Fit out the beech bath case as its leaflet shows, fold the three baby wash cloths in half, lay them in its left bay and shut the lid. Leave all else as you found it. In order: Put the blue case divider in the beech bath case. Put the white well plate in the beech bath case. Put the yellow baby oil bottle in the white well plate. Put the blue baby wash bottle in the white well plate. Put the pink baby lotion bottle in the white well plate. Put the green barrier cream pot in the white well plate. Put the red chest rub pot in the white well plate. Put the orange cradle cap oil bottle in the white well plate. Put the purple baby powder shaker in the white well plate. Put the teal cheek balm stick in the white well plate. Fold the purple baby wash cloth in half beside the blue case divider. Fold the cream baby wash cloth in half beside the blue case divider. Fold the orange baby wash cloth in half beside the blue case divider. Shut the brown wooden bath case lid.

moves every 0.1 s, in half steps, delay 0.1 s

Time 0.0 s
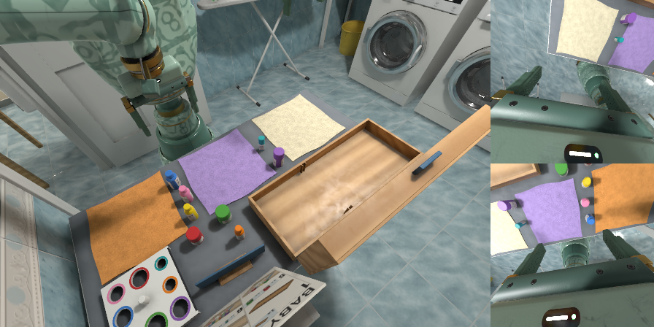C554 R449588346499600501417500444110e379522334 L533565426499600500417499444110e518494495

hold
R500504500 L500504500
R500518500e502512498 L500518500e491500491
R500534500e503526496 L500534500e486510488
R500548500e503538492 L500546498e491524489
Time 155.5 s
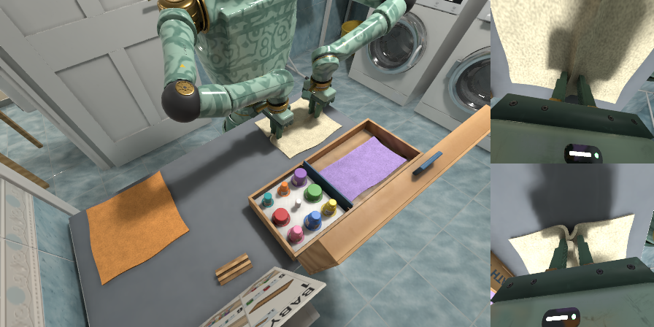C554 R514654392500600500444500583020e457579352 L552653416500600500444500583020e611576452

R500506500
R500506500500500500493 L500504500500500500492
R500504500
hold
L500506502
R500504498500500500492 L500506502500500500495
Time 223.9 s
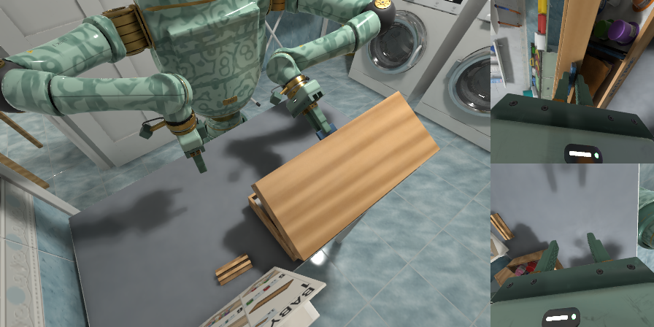C554 R457624342504600493456509589056e384554339 L543614355549550428472587542014e583574421

hold
hold
L497504504498500500500
L495512507496500499500
L493520509496500497500
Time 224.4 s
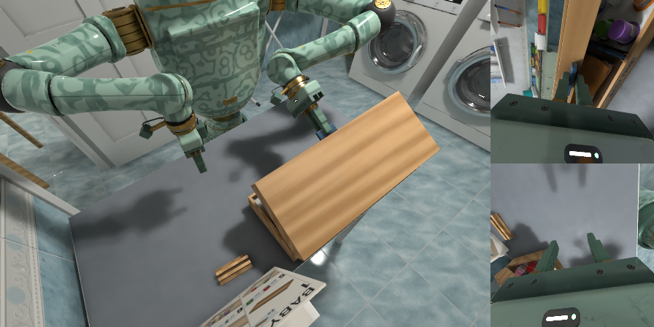C554 R457624342504600493456509589056e384554339 L544615355549550428472587541014e583574421

L491526511495500495500
L492528513493500495500
L492528513494500497500
L493528511496500497500e492520497
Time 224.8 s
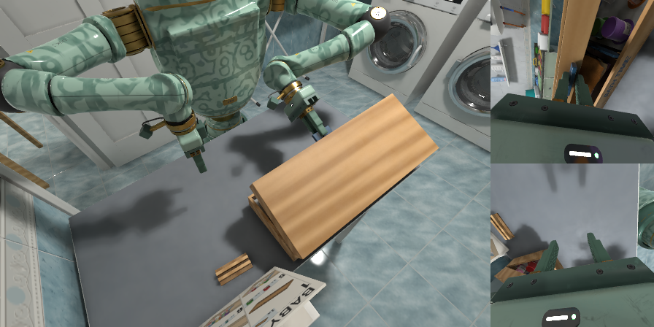C554 R457624342504600493456509589056e384554339 L542619357550545426475589537014e581579420

L493526509496500497500
L493526509496500497500
L495526509496500497500
L495526509
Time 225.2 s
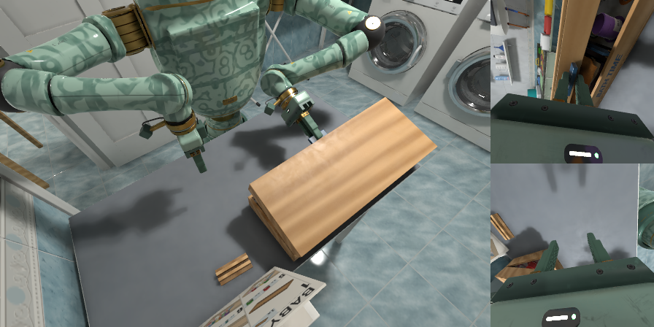C554 R457624342504600493456508589056e384554339 L541626359552541425477591534014e579585420

L495524507498500498500
L495522507498500498500
L497520506498500498503
L497520506
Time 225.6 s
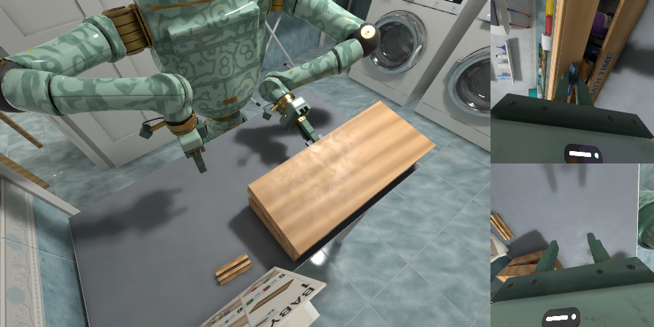C554 R457624342504600493456509589056e384554339 L540631360552538424478592531014e578590420

L497520504
L499518504e495502495
L498512502e497500494
L498506502
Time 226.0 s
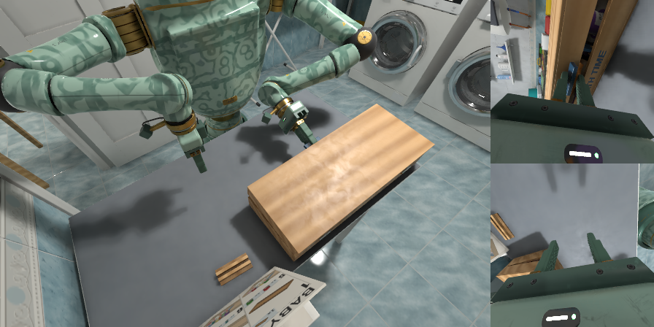C554 R457624342504600493456509589056e384554339 L540635361552538424479593531017e577591420

hold
hold
hold
L500500500
L500504500
